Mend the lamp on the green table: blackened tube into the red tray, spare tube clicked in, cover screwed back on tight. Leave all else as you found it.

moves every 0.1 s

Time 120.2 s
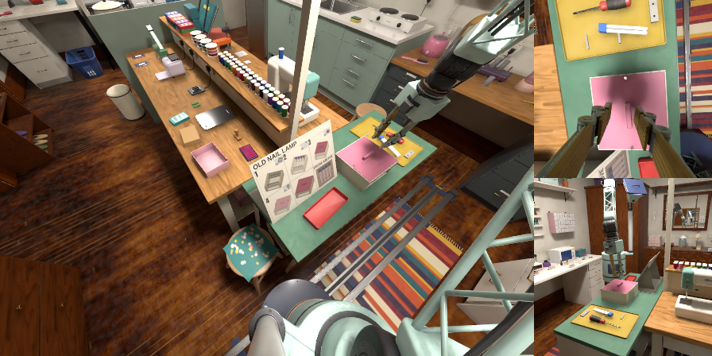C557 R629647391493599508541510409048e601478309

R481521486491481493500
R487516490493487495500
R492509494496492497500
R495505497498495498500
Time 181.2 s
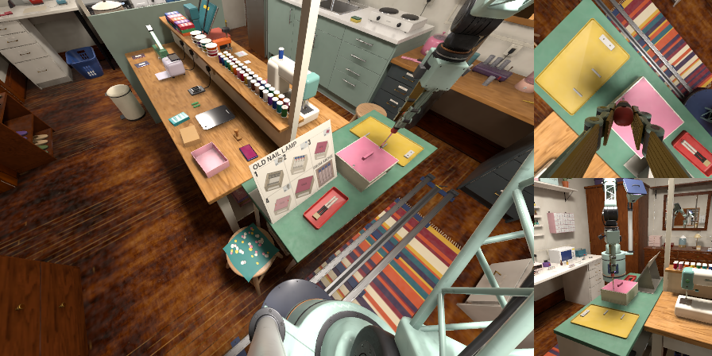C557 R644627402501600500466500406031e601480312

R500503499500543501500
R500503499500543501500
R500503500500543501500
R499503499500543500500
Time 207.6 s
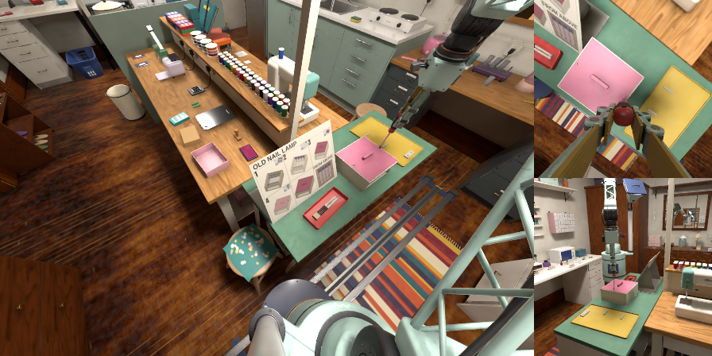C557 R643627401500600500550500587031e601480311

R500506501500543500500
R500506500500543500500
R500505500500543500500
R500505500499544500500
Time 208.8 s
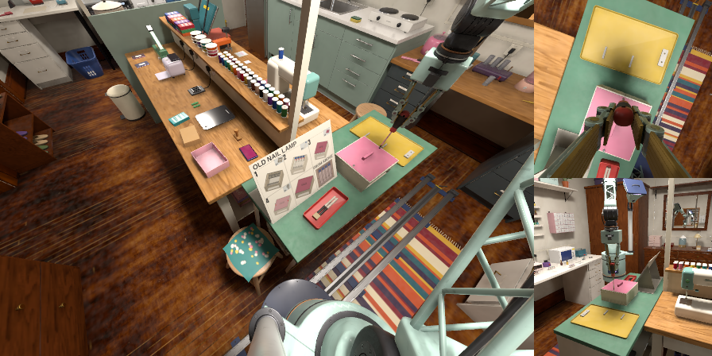C557 R644627402500600500569500427031e601480311

R499505499499544500500
R500505499499543501500
R500505499500543501500
R501506499500543501500
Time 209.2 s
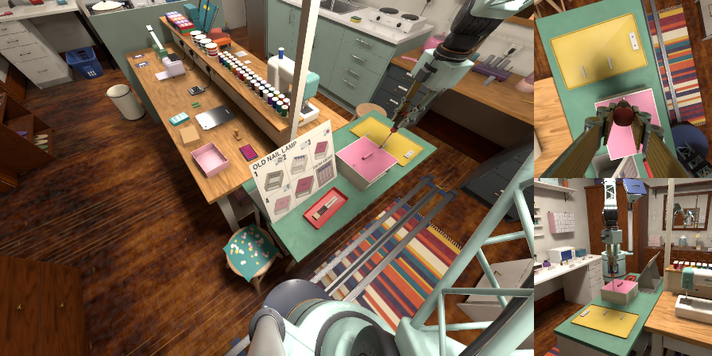C557 R644627402501600500514500401031e601480312

R500506499500544501500
R500506499500544501500
R500505499500543501500
R500505499500543501500
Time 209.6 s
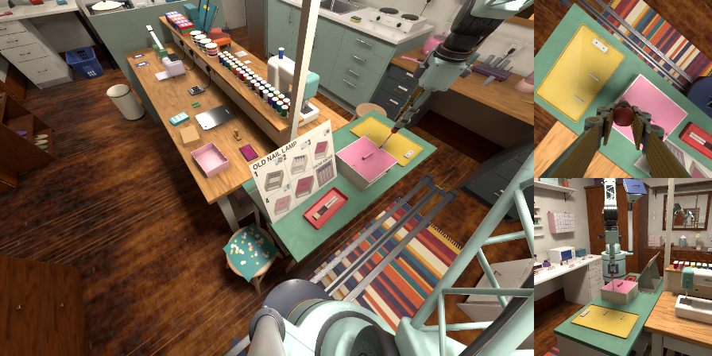C557 R644627402501600500453500412031e601480311

R500506499500543501500
R499506499500544501500
R499506499500544501500
R499505499500543501500
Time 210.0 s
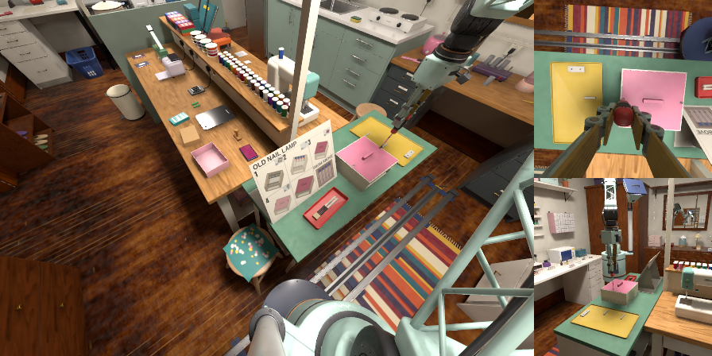C557 R644627402501600500410501456031e601480311

R499505499500543501500
R499506499500543501500
R499506499501543501500
R500505499501533501500
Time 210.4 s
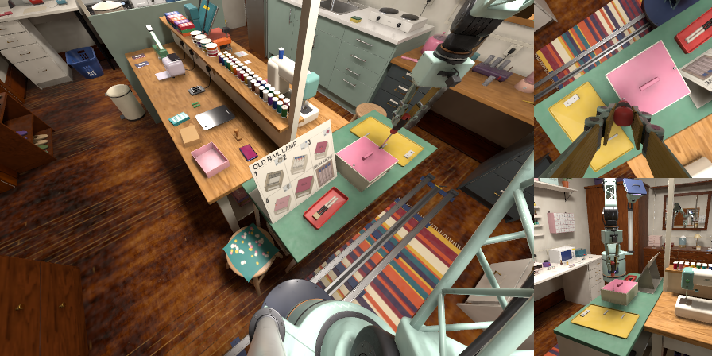C557 R644627401501600500401501514031e601480311

R500505500
R500505500500504501500
R499505500
hold
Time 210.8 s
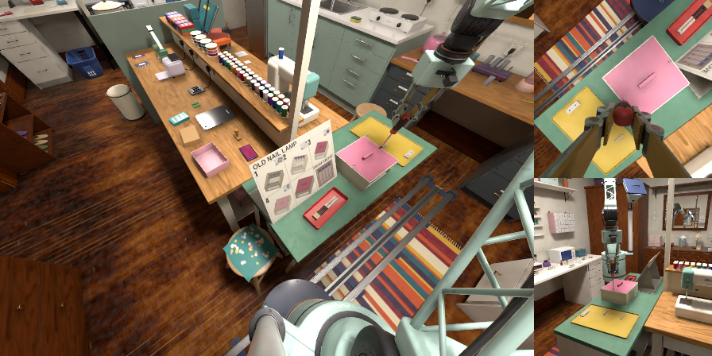C557 R644627401501600500402501521031e601480311

R500503500500497501500
R501500499500490501500
R501496499500479501500
R501494499500468501500
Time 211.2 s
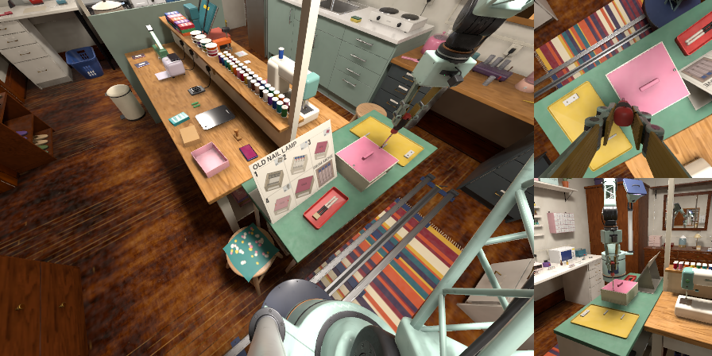C557 R644626401500600500400500500031e601480311

R501492501500461500500
R501495501500459500500
R500497501500459500500
R500499501500459500500
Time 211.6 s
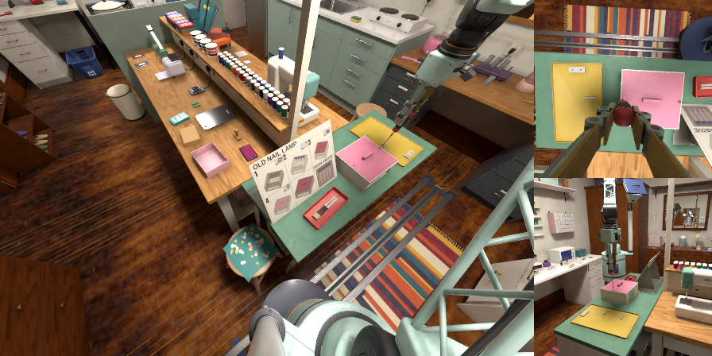C557 R645624401500600500418500443031e601479310

R500498501500459500500
R500498501500459500500
R500498501500459500500
R500499501500459500500
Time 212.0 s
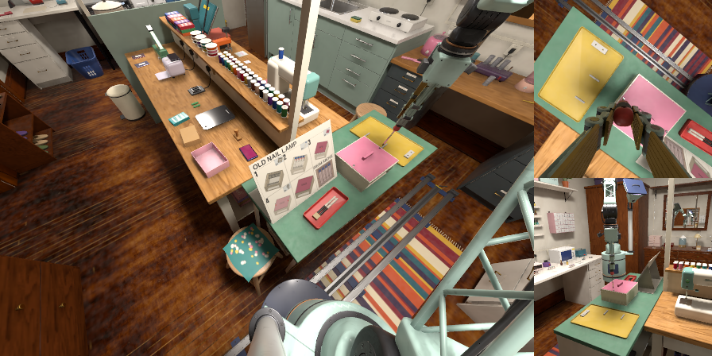C557 R645624402500600500465500406031e601479310

R500499501500459500500
R499499501500459500500
R499498501499458500500
R499498501499459500500
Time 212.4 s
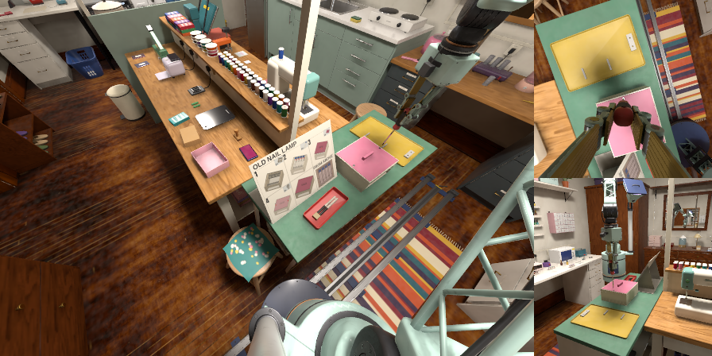C557 R644623402500600500525500403031e600479310

R499498501500459500500
R499498501500459500500
R499498501500459500500
R499499501500459500500
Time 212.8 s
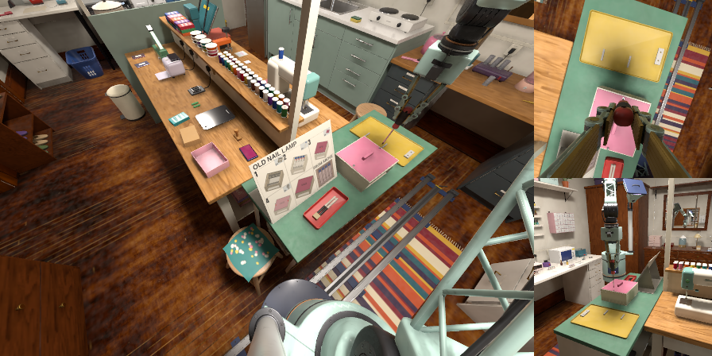C557 R644623403500600500575500434031e600479310

R499499501500459500500
R498498500500459500500
R498498500500459500500
R498498500500458500500
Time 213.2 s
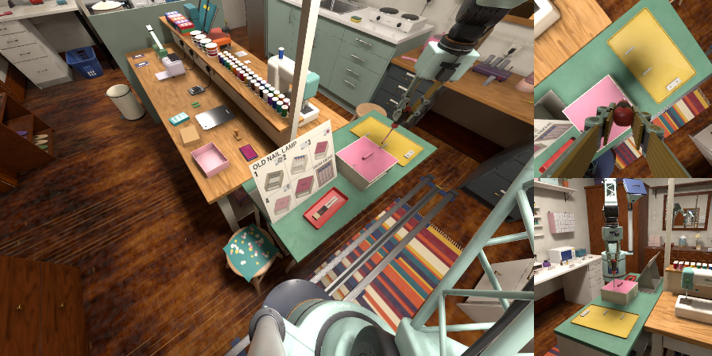C557 R643622403500600500599500489031e600479310

R498498500500458500500
R498498499500457500500
R498498498500458500500
R499498498500459500500
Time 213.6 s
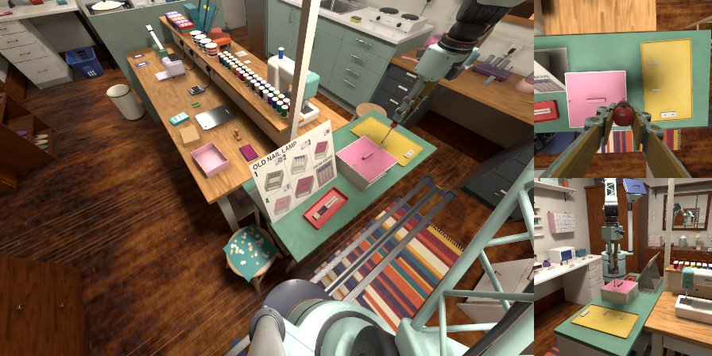C557 R642621402500600500587500549031e599478309

R499499499500459500500
R499499498499459500500
R499499498499459500500
R499498498500459500500
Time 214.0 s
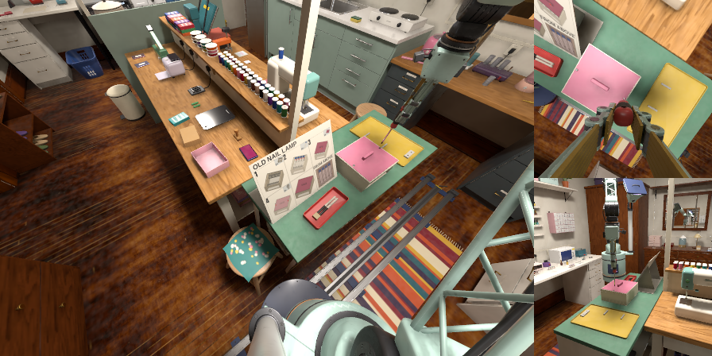C557 R642621402500600500544500590031e599477309

R500498498500459501500
R500498498500468501500
R500499499500483500500
hold
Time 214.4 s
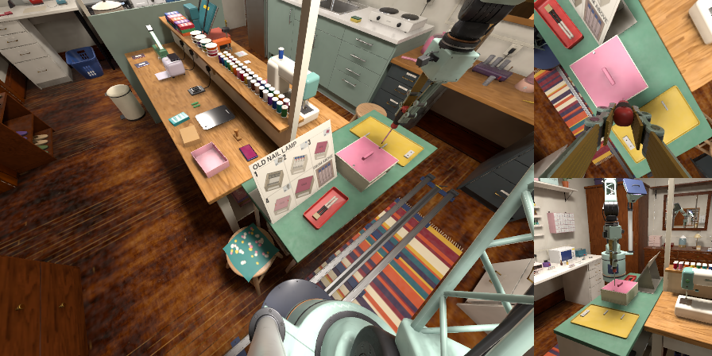C557 R642620401500600500508500600031e599477308

hold
hold
R505507501
R509514501
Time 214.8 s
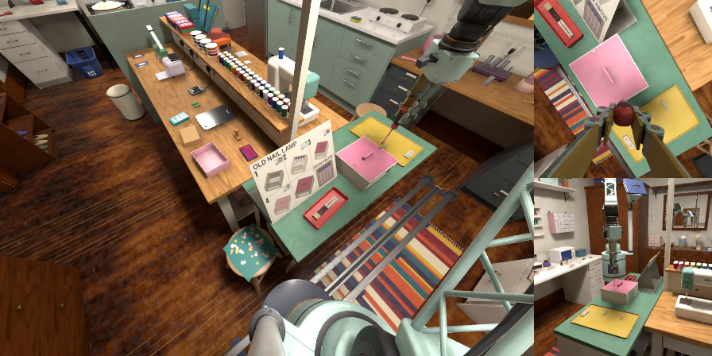C557 R643622401500600500508500600031e599477309

R507517501
R502513500
R500508500
R500506500
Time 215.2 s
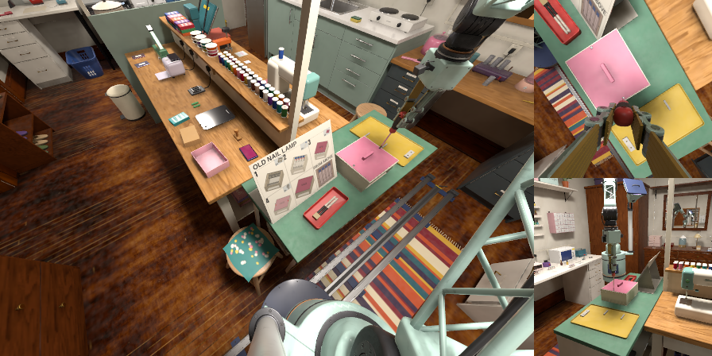C557 R644627401500600500508500600031e601480311

R500505500
R500504500500502500500
R500503500500516500500
R500503500500532500500
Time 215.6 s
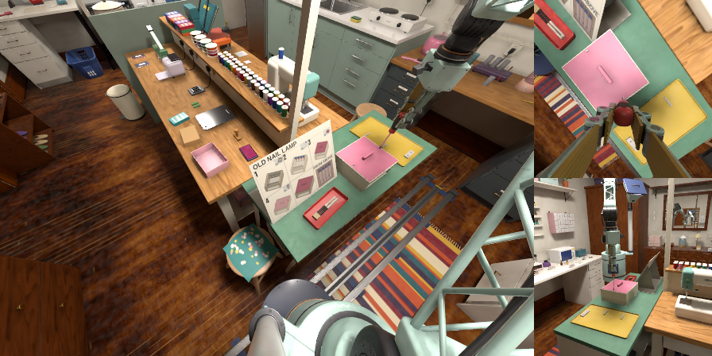C557 R644628401500600500523500597031e601480311

R500503500500541500500
R500502500500542500500
R500502500500541500500
R499502500500541500500
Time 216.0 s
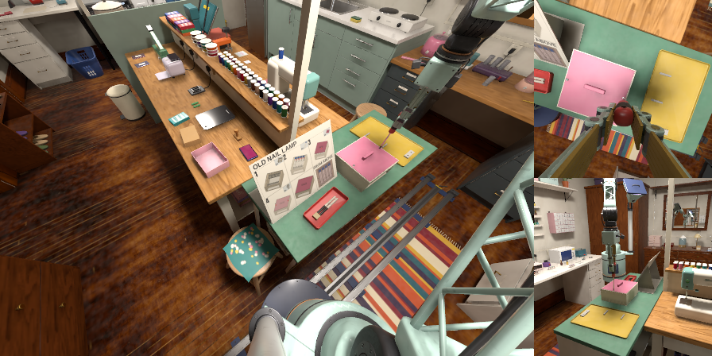C557 R644628401500600500574500567031e601480312

R499502500500542500500
R499502500500542500500
R500502500500542500500
R500502500500542500500
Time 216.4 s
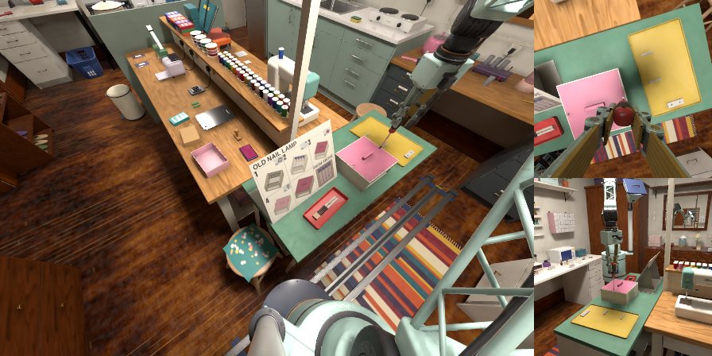C557 R644628401500600500599500512031e601480312

R500502500500542500500
R500502500500542500500
R500502500500541500500
R500502500500541500500
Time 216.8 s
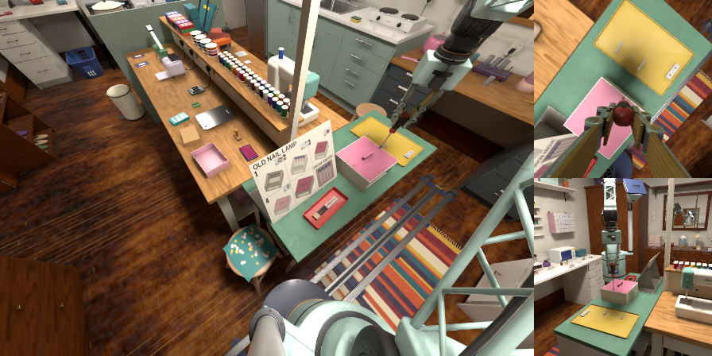C557 R644628401500600500588500453031e601480312

R500502500500542500500
R500502500500542500500
R500502501500542500500
R500502501500542500500
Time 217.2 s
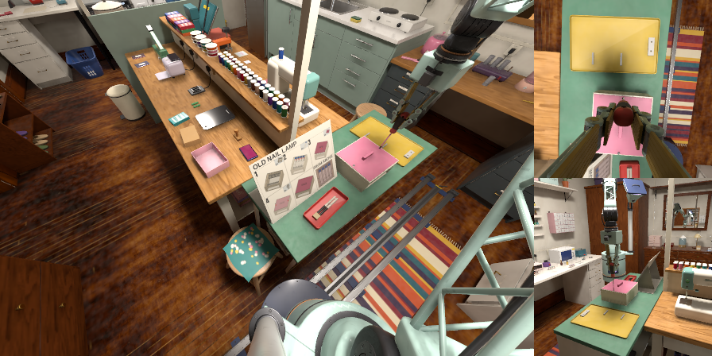C557 R644628402500600500546500411031e601480312

R500502501500542500500
R500502500500542500500
R500502500500543500500
R500502500500543500500
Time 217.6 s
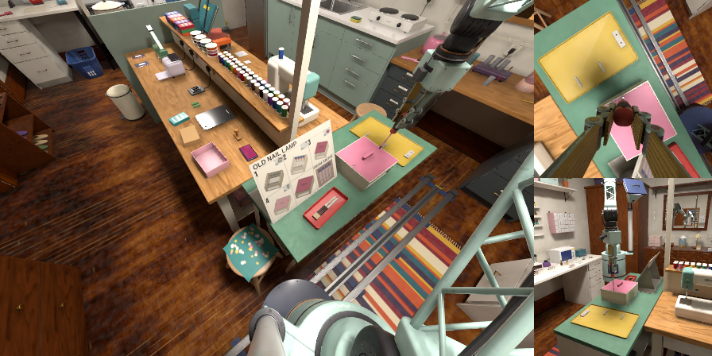C557 R644628402500600500488500401031e601480312

R500502501500543500500
R500502500500543500500
R501502500500544500500
R501502500501544500500
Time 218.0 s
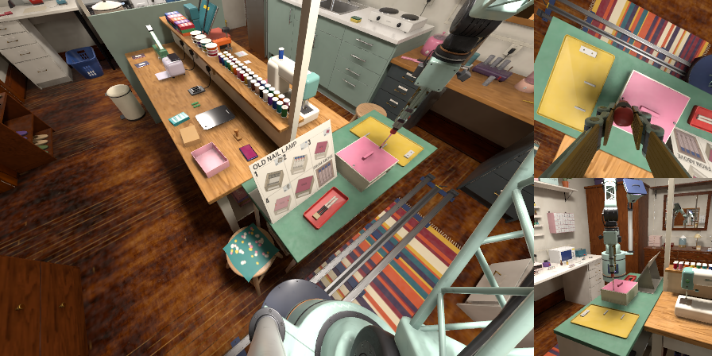C557 R644628402500600500434500425031e601480312

R501502500501544500500
R501502500500545500500
R501502500500545500500
R501502500500542500500
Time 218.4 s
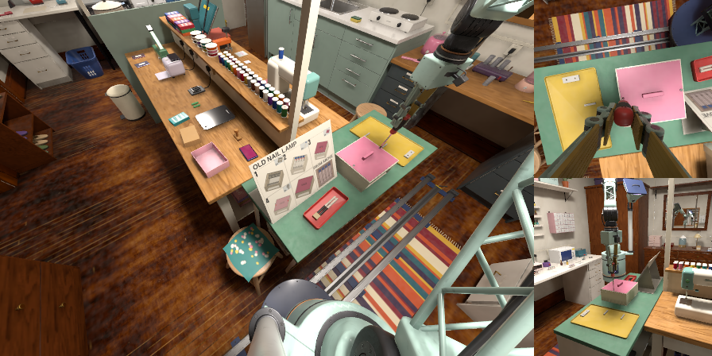C557 R644628402500600500403500475031e601481312

R500502500500528500500
R500502500500513500500
hold
hold
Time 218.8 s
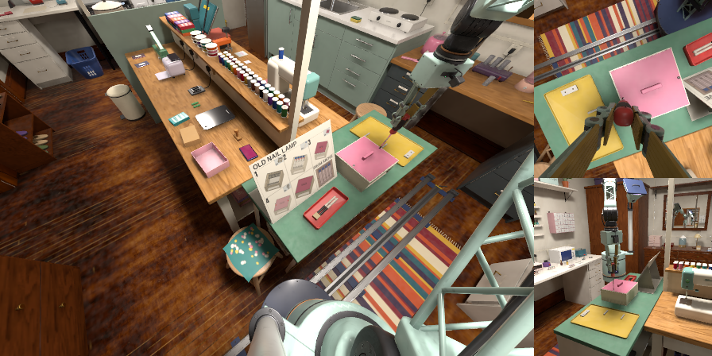C557 R644628402500600500401500489031e601481312

R500502500500497500500
R500501500500492500500
R500496500500492500500
R501491500500493500500
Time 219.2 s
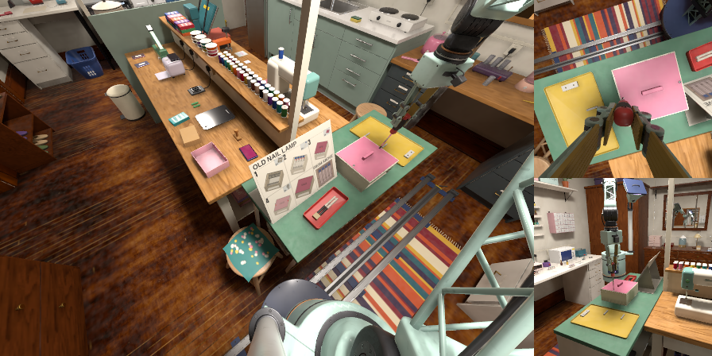C557 R644627402500600500402500480031e601480311

R500485500500483500500
R500483501500470500500
R499483500500463500500
R498484499500461500500
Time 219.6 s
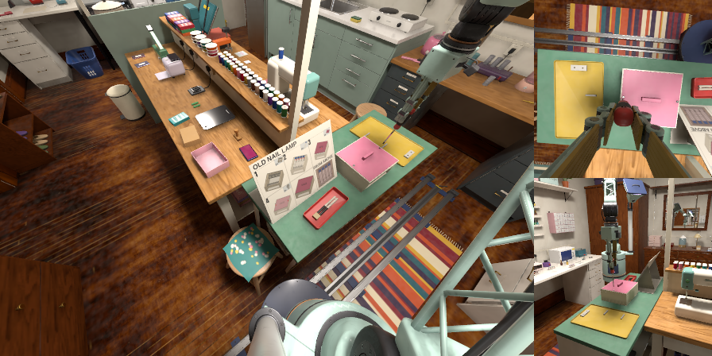C557 R644620402500600500419500441031e600478309

R497486498500461500500
R496487498499461500500
R495489497499461500500
R493491495499461501500
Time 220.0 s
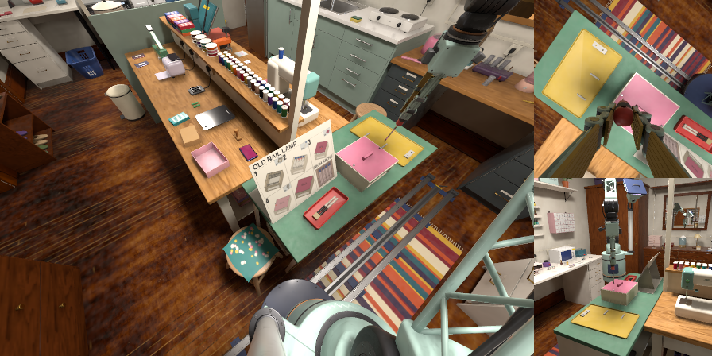C557 R642615401500600500464500407031e598475307

R492493494500461501500
R490495493500460500500
R488496492500460500500
R487496492499461500500
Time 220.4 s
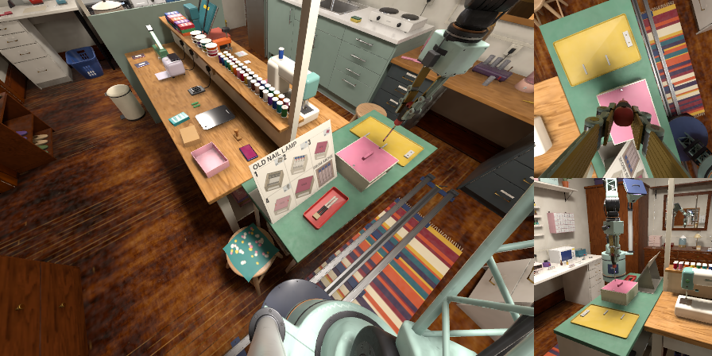C557 R638613398500600500522500402031e595472303

R487498491499461501500
R486500490499460501500
R486500489499460501500
R486499490500460500500
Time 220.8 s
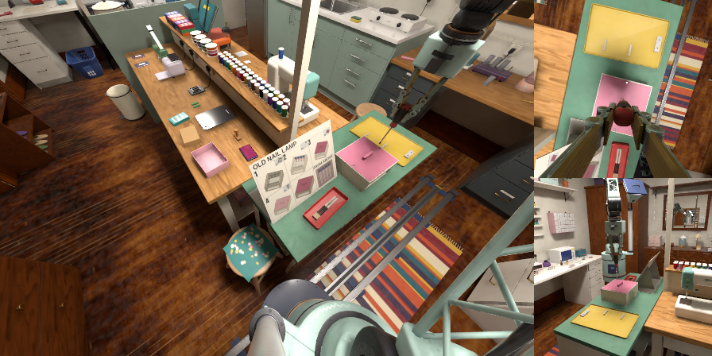C557 R632613393500600500572500431031e592469300

R486499490500460500500
R486500490499460501500
R486500490499460501500
R486499490499460501500
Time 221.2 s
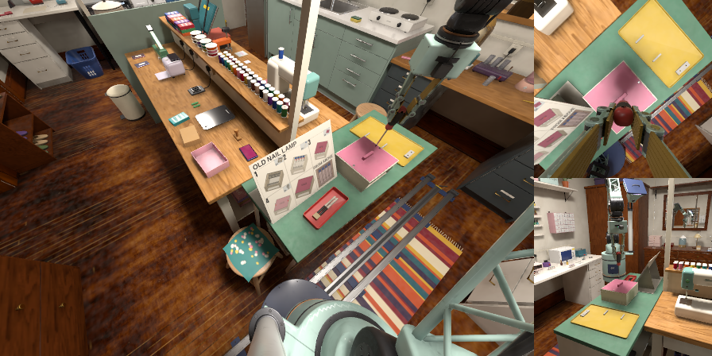C557 R626613389500600500598500482031e589466297

R486499490500460500500
R486500490500460500500
R486500490499460500500
R486499490499460501500
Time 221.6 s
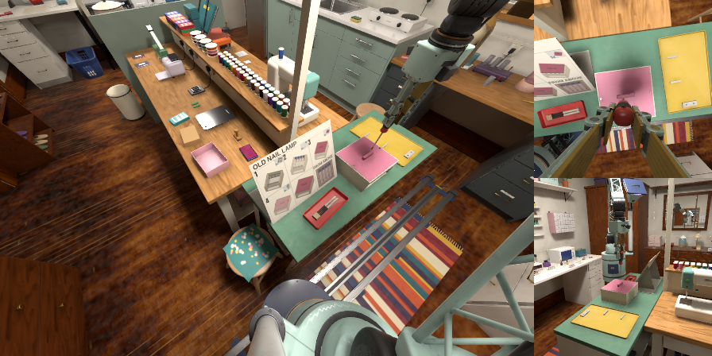C557 R620613385501600500592499540031e585463294

R486499490499460501500
R486500490500460501500
R486500490500460501500
R487499490500460501500
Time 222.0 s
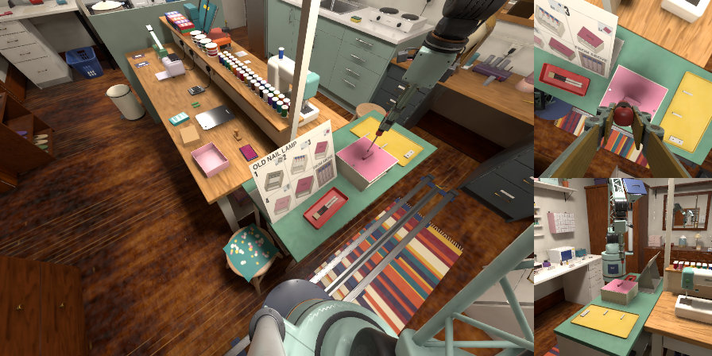C557 R614613381500600500554500584031e582461291

R487499490500460500500
R486500490499460500500
R486500491499460500500
R486500491499459501500
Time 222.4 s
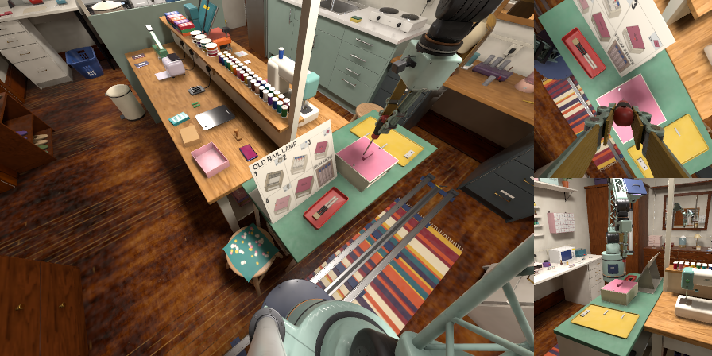C557 R609613377501600500497500600031e579458287

R487501491500460501500
R489502491500460501500
R491505492499460501500
R492507494499461501500
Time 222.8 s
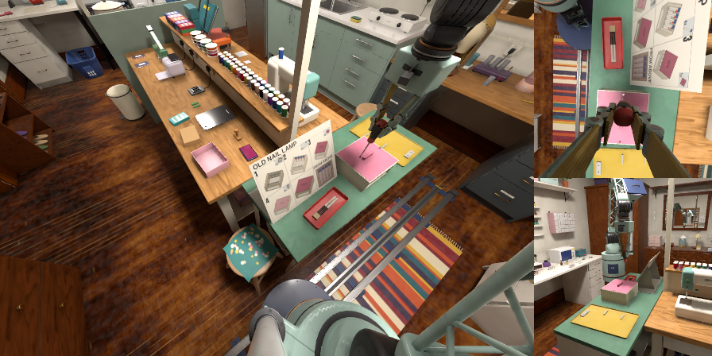C557 R604614373500600500442500582031e577457285

R495509496500466501500
R497509498500473500500
R499507499500481500500
R499505499500487500500
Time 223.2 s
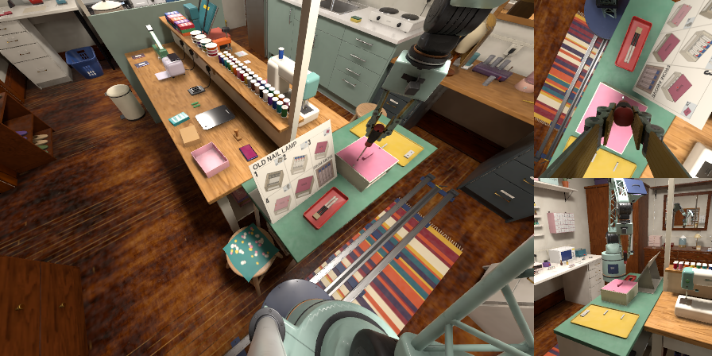C557 R603618372500600499417500556031e577457286

R499503499500492500500
R499501500500495500500
R500501500500498500500
hold
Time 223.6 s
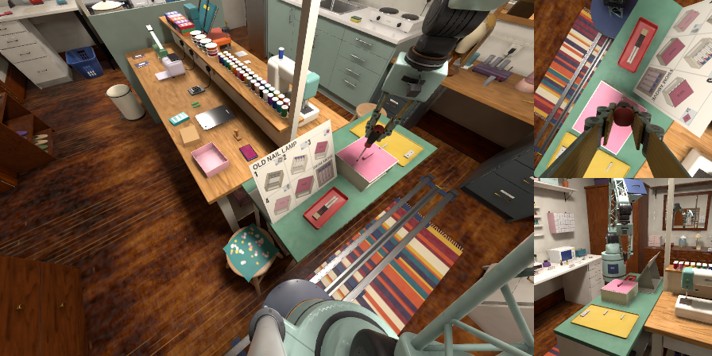C557 R603619372500600500414500550031e577458287

R500500500
hold
R500501500
R501508502
R502515504
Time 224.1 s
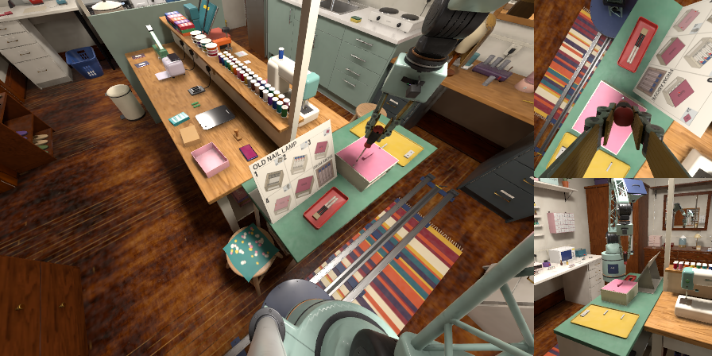C557 R603620373500600500414500550031e577458288

R502517504
R501513501
R500508499
R500506499
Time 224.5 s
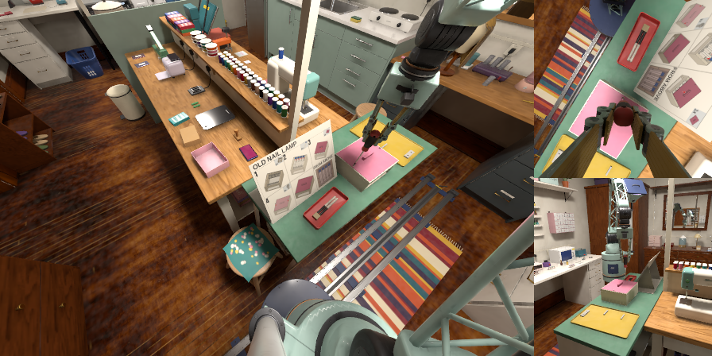C557 R604626373500600499414500551031e578460291

R500505500
R500504500500502500500
R500503500500517500500
R500503500500533500500
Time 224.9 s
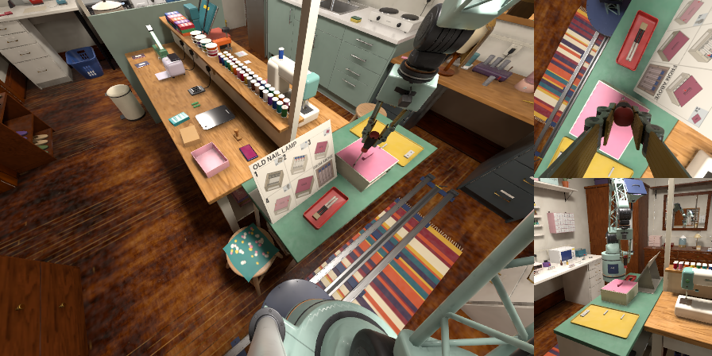C557 R604627373500600500419500558031e579461292

R500502500500541500500
R500502500500542500500
R499502500500543500500
R499502500500543500500
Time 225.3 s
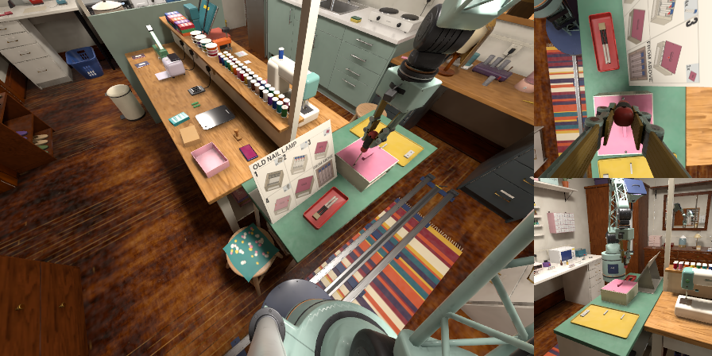C557 R604627373500600500466500594031e579461292

R499502500500543500500
R500502500500542500500
R500502500501543500500
R500502500500543500500
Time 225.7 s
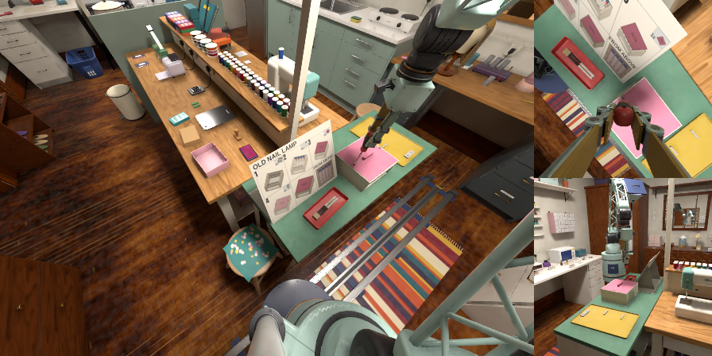C557 R603627373500600500528500596031e578461292

R500502500500543500500
R500502500500543500500
R499502500501542500500
R499502500501543500500
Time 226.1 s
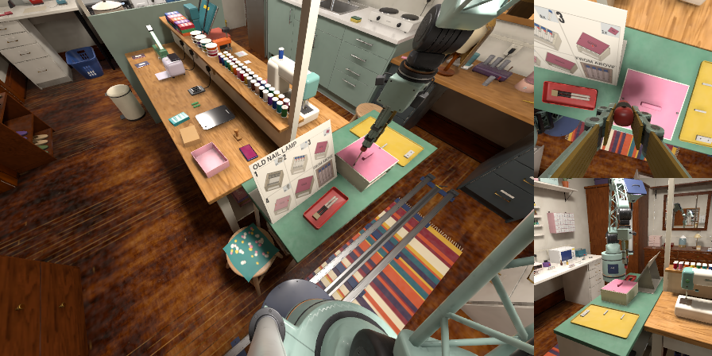C557 R603627373500600500578500562031e578461292

R500502501500543500500
R500502501500542501500
R500502501500542501500
R500502500501543501500
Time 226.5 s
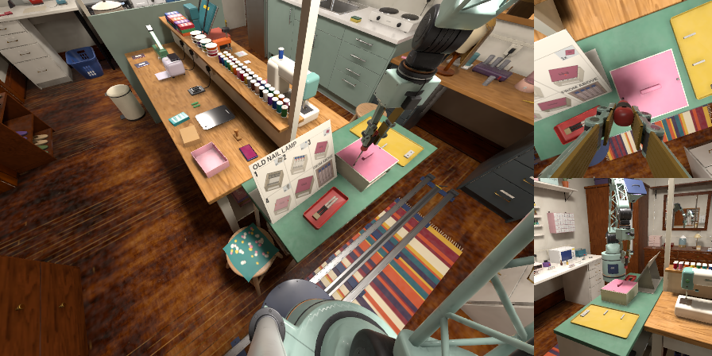C557 R603627373501600500600499505031e578461292

R500502500500543501500
R500502500500543501500
R499502501500543501500
R499502501500543500500
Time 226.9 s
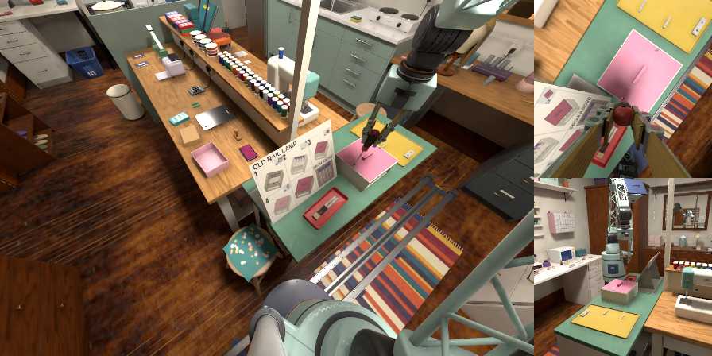C557 R603627373501600499584499446031e578461292

R500502501501543501500
R500502500501543501500
R500502500501543501500
R500502501501543500500
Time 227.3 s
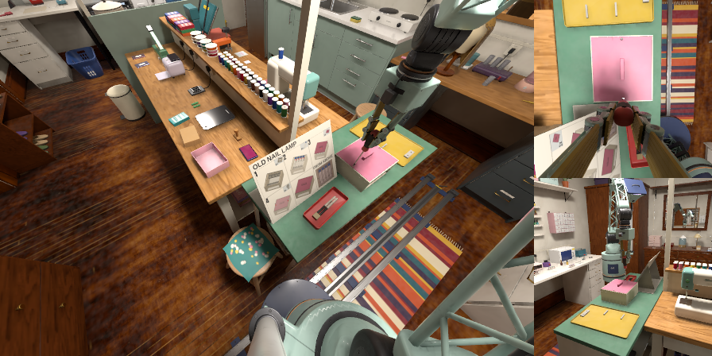C557 R603627373500600499536499407031e578461292

R500502501501542500500
R501502500501542501500
R501502500501543501500
R500502501501543500500
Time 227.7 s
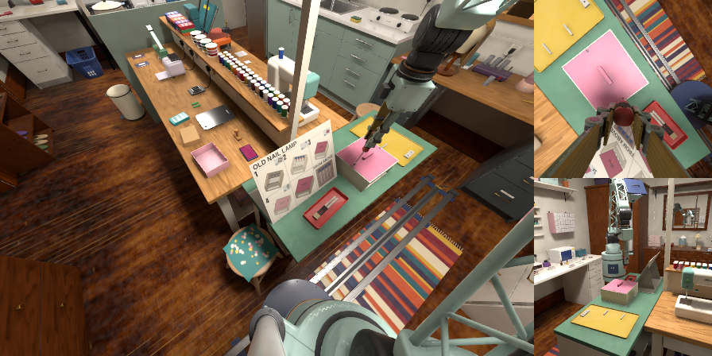C557 R603627373500600499476499403031e579461292

R500502501501543500500
R500502501501543500500
R501502500501543500500
R500502500500543500500
